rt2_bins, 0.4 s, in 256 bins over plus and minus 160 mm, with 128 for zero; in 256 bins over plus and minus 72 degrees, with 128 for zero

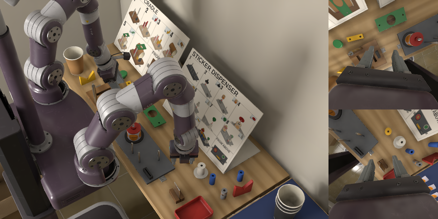R 361 -209 158, 10 19 -98, 87 -50 -1, 51. L 341 225 158, 26 -19 -95, -57 -82 1, 52. Base. Camera -166 -949 1504, 34 55 -76, 85 -53 -1

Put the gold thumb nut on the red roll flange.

0 142 143 111 122 131 155 116 148 198 128 127 127 145 114 128 128 128
